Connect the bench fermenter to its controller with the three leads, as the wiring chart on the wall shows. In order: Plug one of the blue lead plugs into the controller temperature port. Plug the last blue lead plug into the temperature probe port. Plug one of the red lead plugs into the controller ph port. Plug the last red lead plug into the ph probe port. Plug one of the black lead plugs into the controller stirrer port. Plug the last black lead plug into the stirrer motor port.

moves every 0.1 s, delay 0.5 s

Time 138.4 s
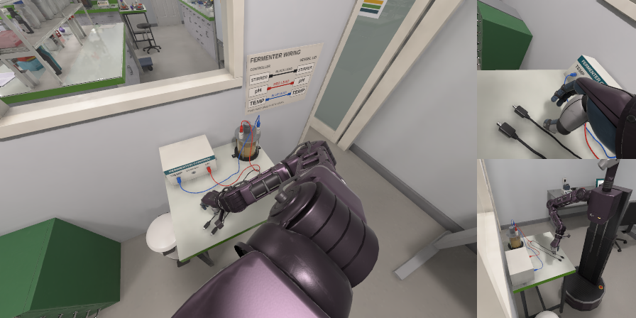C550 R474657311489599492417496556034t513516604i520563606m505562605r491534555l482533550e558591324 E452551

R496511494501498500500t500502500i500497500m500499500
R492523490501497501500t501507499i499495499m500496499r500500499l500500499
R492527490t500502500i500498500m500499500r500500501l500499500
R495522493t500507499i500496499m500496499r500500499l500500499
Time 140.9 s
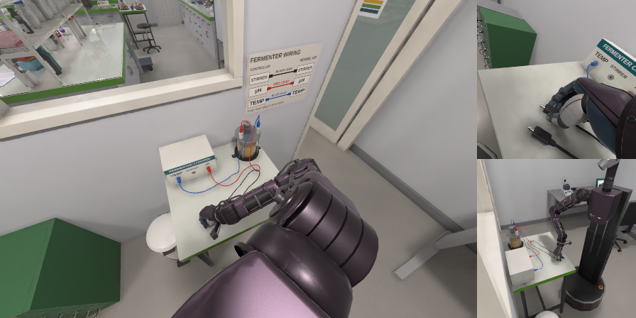C550 R470672304487597482419500558009t513528604i521550606m506551605r492534554l482533548e553602318 E452551

R500489499
R499481500
R499476500r500501498l500501499e502487510
R499483499
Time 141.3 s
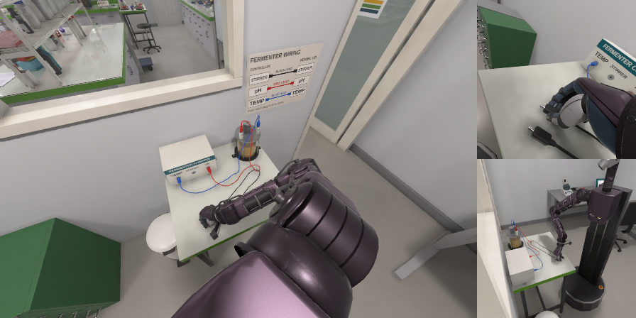C550 R469672304487597482419500558009t512528604i520550606m505551605r492533551l482533546e553602318 E452551

R499493499
hold
hold
R498496502495504501500
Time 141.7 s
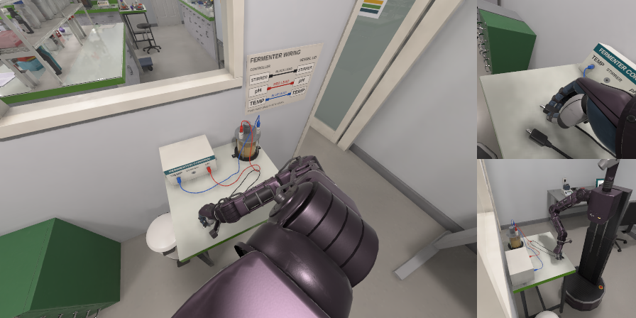C550 R469667304486597482419500558009t512528604i520550606m505551605r492533549l482533544e554600319 E452551

R496492505489509502500
R491489513484514502500
R485487521480518501500
R480487528478520499500
R478488531479520497500r500501499l500501499
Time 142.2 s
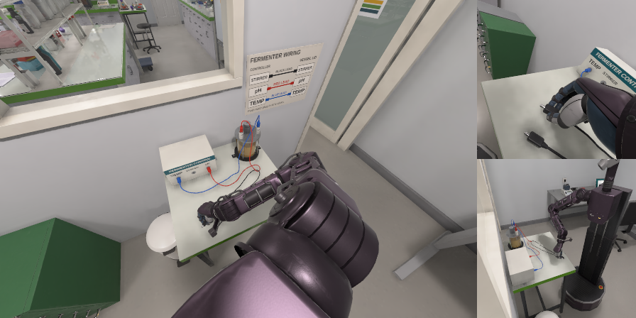C550 R469664304487597482419500558009t512528604i520550606m505551605r492534548l482534543e554598321 E452551

R478490533480522495500
R481493532482523493500
R485495532484524492500
R488498530485524492500
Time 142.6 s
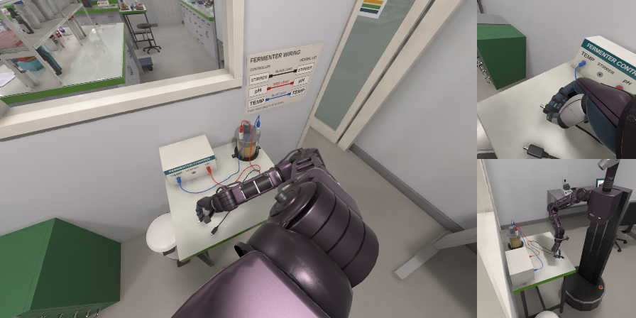C550 R466660309479591465430511571009t512528604i520550606m505551605r492534548l482534543e553595324 E452551

R492500527487525492500e483499505
R495502524488526492500
R498503521490526492500
R500504518492527492500
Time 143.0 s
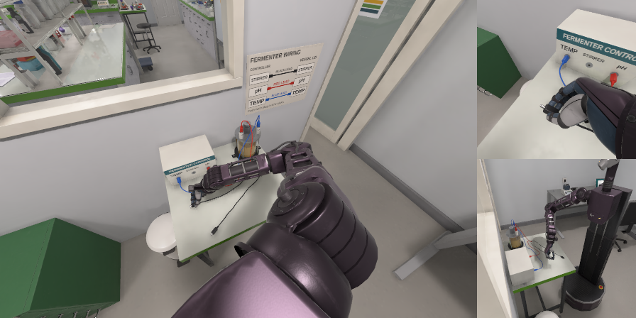C550 R457655322471580448456538582009t512528604i520550606m505551605r492535547l481535543e546593328 E452551

R502505516493528493500
R504506514494528494500
R505506512495528494500
R505507509496529494500
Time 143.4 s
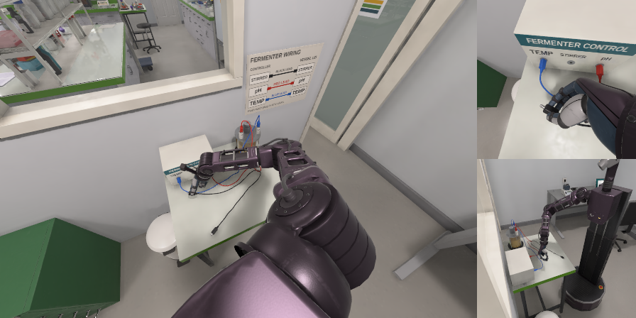C550 R453655333460573444491557581009t512528604i520550606m505551605r492535547l481535543e539593330 E452551

R505507507497529495500
R504506506498529496500
R502505506498530497500e494505497
R501505504499529498500
